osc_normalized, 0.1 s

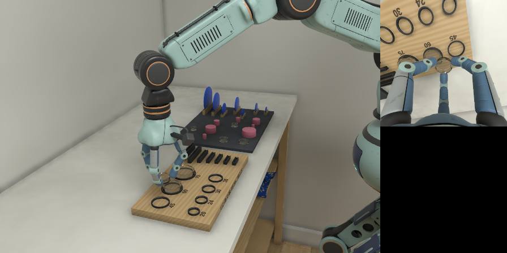R 485 420 74, 0 -1 -100, 76 65 0, 33, tips 0 -24 147, 21 13 146, -21 13 146. Base. Camera 122 1093 504, 36 -85 -38, -93 -38 -4

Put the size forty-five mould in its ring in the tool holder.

[-0.016, 0.075, -0.029, 0.000, 0.000, 0.000, 0.75, 0.000, 0.000, 0.000, 0.000, 0.000, 0.000, 0.000, 0.000, 0.000, 0.000, 0.000, 0.000]
